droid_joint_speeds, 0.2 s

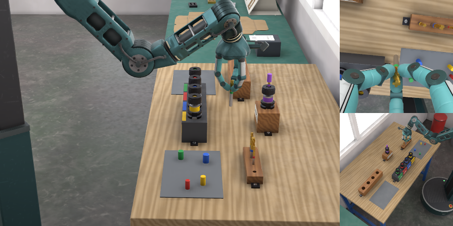R joints 35 35 90 36 -102 131, 517 -232 211, 0 -1 -100, -88 -48 1, 4, tips 0 -11 152, 10 5 152, -8 5 152. Torso joints 796. Base. Camera -518 -1400 849, 52 74 -42, 82 -57 -1

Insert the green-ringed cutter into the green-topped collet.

[-0.34, 0.01, 0.03, 0.12, -0.19, -0.23, 1.00, 0.000, 0.000, 0.000, 0.000, 0.000, 0.000, 0.000, 0.000, 0.000, 0.000, 0.000, 0.000, 0.00]
